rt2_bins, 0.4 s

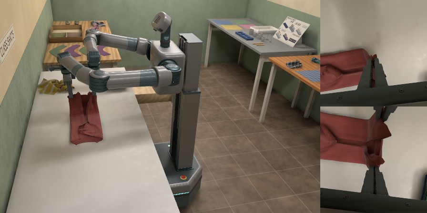R 519 12 924, 5 -10 -99, 2 -99 10, 3. L 663 15 923, -4 -10 -99, 3 -99 10, 7. Base. Camera 555 1784 1805, -23 -84 -49, -97 24 4

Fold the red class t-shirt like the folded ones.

0 128 129 129 128 128 128 246 128 129 129 128 128 128 242 128 128 128
